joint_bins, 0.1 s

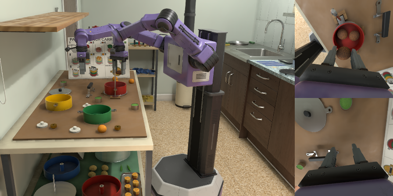R joints 114 30 58 63 86 100 10, 630 -247 112, 0 0 -100, -26 -97 0, 50. L joints 135 -3 57 85 -14 -82 -51, 446 -72 138, 0 1 -100, 66 -75 -1, 45. Torso joints 656. Base. Camera 857 1475 536, -34 -88 -33, -94 35 2

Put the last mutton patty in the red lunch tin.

128 128 128 128 128 128 128 136 121 124 124 129 121 138 125 121 128 128 128 128
